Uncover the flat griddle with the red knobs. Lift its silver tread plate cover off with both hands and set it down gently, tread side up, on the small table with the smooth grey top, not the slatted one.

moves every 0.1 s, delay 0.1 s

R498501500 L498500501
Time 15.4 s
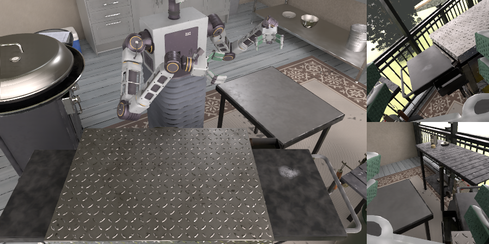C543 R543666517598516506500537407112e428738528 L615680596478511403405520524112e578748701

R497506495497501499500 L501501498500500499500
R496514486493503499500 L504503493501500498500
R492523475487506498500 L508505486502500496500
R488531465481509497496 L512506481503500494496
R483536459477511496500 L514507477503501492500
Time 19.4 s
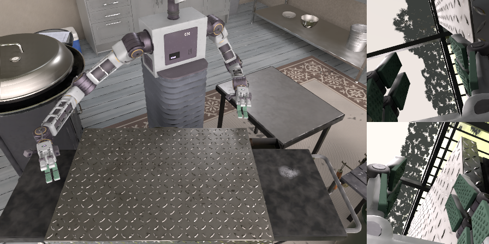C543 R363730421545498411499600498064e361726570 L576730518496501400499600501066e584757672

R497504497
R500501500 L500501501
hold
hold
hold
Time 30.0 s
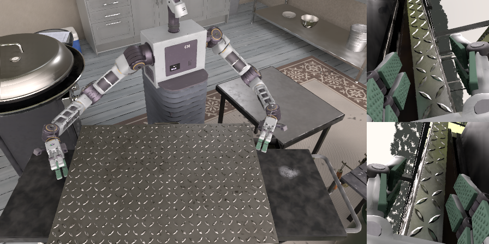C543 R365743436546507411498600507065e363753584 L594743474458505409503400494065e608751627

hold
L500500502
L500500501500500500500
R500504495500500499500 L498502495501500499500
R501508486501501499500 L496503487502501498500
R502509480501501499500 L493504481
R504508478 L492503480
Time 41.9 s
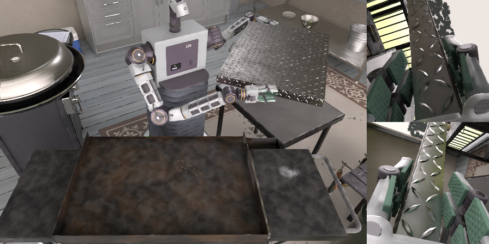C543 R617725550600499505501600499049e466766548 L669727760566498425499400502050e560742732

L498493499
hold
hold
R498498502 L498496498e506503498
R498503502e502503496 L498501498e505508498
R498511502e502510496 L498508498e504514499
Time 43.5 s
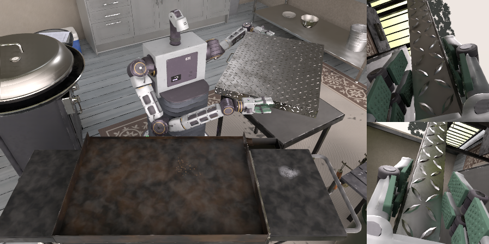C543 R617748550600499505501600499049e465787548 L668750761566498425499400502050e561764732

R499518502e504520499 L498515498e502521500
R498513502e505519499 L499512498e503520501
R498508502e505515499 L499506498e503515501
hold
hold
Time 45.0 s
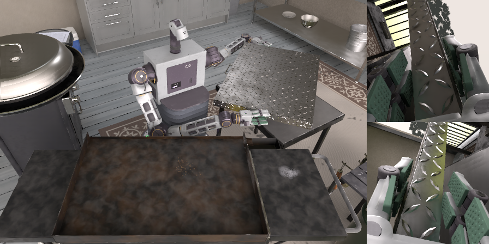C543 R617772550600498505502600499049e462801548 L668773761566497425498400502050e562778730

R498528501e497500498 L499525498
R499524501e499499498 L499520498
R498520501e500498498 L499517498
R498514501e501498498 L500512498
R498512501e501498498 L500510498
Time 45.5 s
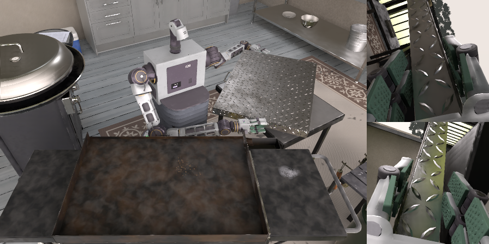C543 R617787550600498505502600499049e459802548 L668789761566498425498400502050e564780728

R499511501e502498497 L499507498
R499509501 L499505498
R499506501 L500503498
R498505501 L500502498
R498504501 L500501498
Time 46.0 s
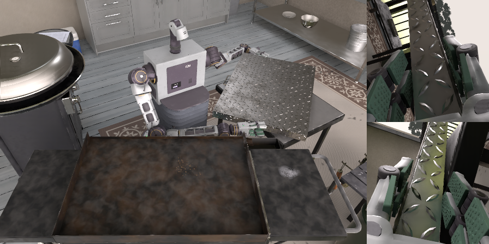C543 R617794550600498505502600499049e459802547 L668795761566498425499400502050e567780727

R499504501 L499501498
R499506501 L499503499
R499506502 L499505499
R499507501
hold
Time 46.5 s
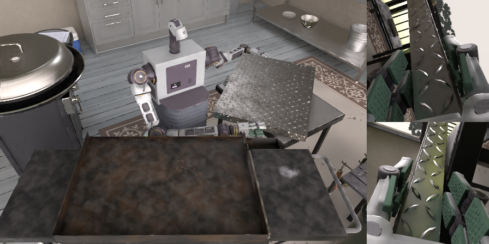C543 R617794550600498505502600499049e459802548 L668796761566498425499400502050e568779727

hold
hold
R499509501500499498529 L499507499501500497529
hold
hold
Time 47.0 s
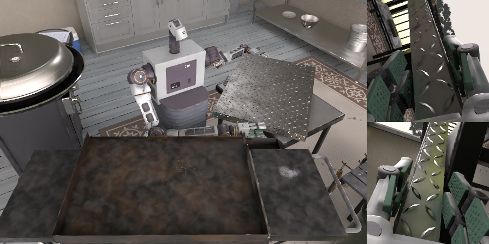C543 R617795551600497506503600499061e459801547 L668797760566498425498400501065e568780727

hold
R497503499
hold
R492502499 L495500505
R482501498 L489500514
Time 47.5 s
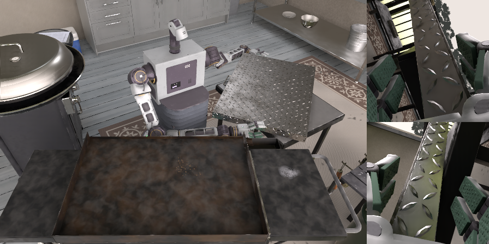C543 R617796551600496506504600499079e459801546 L668797761566497425496400501079e568780727

R474501497 L484500521
R472500497 L483500522
R475497498 L485496519
R481488498 L489486514
R487477499500500500511e492502501 L492477509500501500511
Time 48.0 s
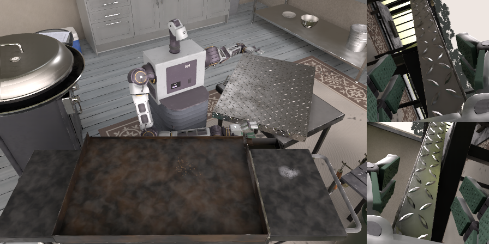C543 R605795549600496506504600499079e448804546 L661796770566497425496400501079e573771730

R493470500e499501501 L495470505
R497464500500500500522e505500502 L497464502500500500522
R498459500e508499502 L497458501
R497453500500500499511e510498501 L497453502499500500511e486499504
R495454500e511497499 L497454503e492496505
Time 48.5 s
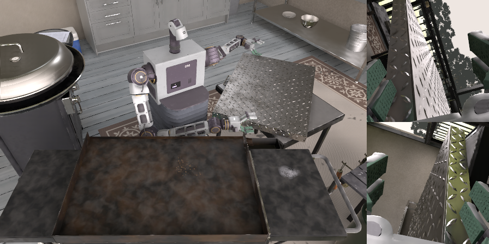C543 R602777549600497506503600499103e446804546 L659778772566497425497400500103e565771733

R495459500e511497498 L496459503e494493505
R496469501e510496498 L497469502500500499500
R497480501 L498481502
R498492500 L498491501
hold
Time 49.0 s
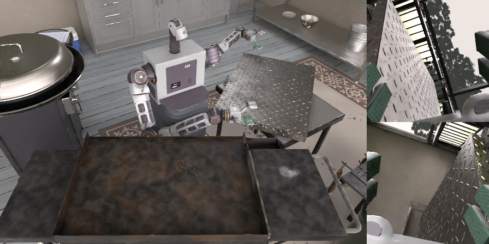C543 R601761549600496506504600499112e450803545 L658762774566497425497400501112e561768735

hold
hold
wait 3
R498501500 L497501500
hold
L498500500
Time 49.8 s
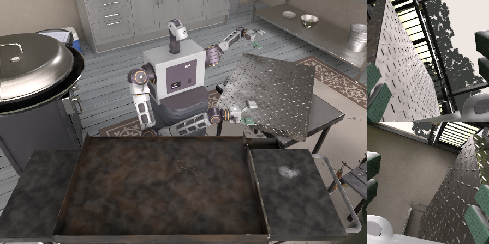C543 R601761549600496506504600499112e450803545 L658761773566497425496400501112e561768735

R498500500
hold
hold
hold
hold
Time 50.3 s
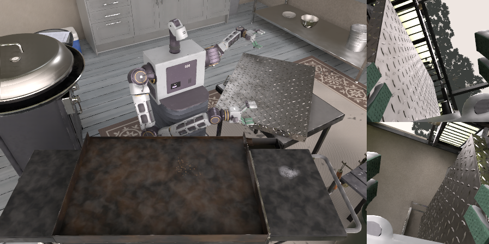C543 R600761549600496506504600499111e450803545 L658761773566497425496400501112e560768735

hold
hold
hold
hold
hold
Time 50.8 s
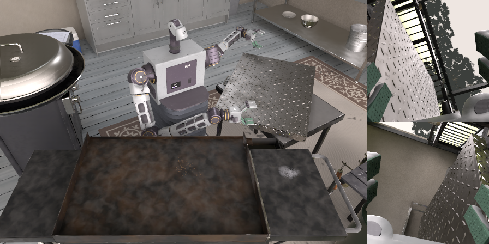C543 R600761549600496506504600499111e450803545 L658761773566497425496400501112e560768735

done
